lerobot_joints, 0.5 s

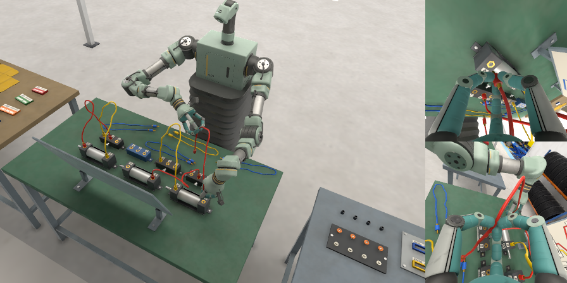R joints 61 35 -70 130 -151 48 -72, 451 69 281, 37 86 -35, 92 -39 0, 6, tips 0 -11 132, 8 6 132, -9 6 131. L joints 60 14 -17 51 87 -126 -142, 657 209 119, 7 -34 -94, 96 -24 16, 9, tips 0 12 145, 9 -6 145, -14 -7 146. Torso joints 436. Base. Camera 1346 515 1234, -65 -27 -71, -44 90 6
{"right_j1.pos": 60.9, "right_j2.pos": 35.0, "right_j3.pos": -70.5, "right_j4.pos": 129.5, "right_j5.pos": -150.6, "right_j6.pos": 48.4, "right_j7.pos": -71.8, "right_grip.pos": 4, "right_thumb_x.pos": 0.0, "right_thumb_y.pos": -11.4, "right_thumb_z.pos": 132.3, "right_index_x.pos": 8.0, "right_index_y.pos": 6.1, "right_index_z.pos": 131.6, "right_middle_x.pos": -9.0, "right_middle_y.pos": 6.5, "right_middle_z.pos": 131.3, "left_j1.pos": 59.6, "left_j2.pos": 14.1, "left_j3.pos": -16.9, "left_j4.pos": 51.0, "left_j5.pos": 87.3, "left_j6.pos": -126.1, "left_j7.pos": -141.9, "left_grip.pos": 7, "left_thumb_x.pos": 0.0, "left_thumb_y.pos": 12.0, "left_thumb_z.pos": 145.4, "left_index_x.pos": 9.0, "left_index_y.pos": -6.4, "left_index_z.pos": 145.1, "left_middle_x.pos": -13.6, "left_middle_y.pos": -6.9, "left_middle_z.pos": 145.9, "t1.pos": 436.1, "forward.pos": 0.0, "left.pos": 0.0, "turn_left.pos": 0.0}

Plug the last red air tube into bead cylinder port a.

{"right_j1.pos": 60.9, "right_j2.pos": 35.1, "right_j3.pos": -70.5, "right_j4.pos": 129.6, "right_j5.pos": -150.7, "right_j6.pos": 48.4, "right_j7.pos": -71.8, "right_grip.pos": 0, "right_thumb_x.pos": 0.0, "right_thumb_y.pos": -8.4, "right_thumb_z.pos": 129.9, "right_index_x.pos": 4.6, "right_index_y.pos": 2.9, "right_index_z.pos": 129.0, "right_middle_x.pos": -5.4, "right_middle_y.pos": 3.6, "right_middle_z.pos": 128.4, "left_j1.pos": 58.3, "left_j2.pos": 14.0, "left_j3.pos": -16.6, "left_j4.pos": 48.6, "left_j5.pos": 84.0, "left_j6.pos": -120.4, "left_j7.pos": -147.6, "left_grip.pos": 15, "left_thumb_x.pos": -2.0, "left_thumb_y.pos": -13.0, "left_thumb_z.pos": 128.8, "left_index_x.pos": -16.0, "left_index_y.pos": 10.6, "left_index_z.pos": 124.1, "left_middle_x.pos": 18.0, "left_middle_y.pos": 14.4, "left_middle_z.pos": 117.4, "t1.pos": 436.2, "forward.pos": 0.0, "left.pos": -0.1, "turn_left.pos": 0.0}
